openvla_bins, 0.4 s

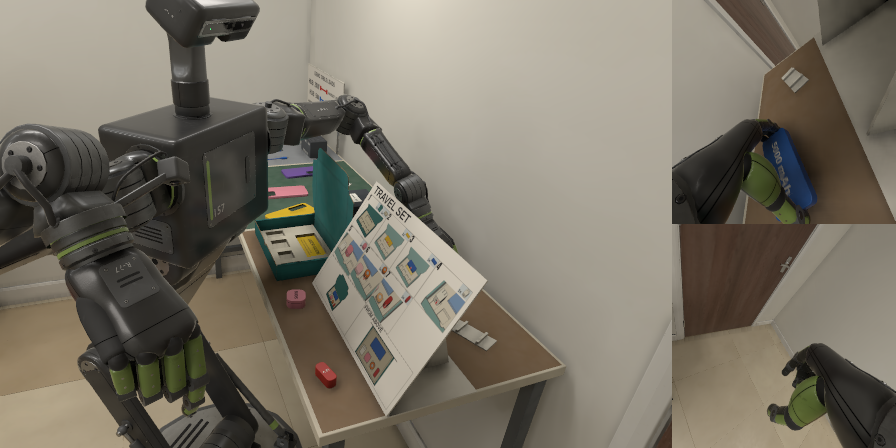R -158 153 440, -7 88 46, 79 33 -52, 30, tips 15 16 124, 15 78 125, 6 44 75, -10 40 66, -21 39 60. L 243 126 1202, 0 86 51, -66 -39 64, 96, tips 15 17 120, 21 -114 119, 4 -114 120, -13 -113 118, -28 -107 100. Base. Camera 680, 6 -88 -47

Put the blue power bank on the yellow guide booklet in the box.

128 128 128 128 128 128 78 128 128 128 128 128 128 128 128 128 128 128 128 128 128 128 123 120 142 133 55 88 255 128 128 128 128 128 128 128 128 128 128 128 128 128 128 128 128 128 128
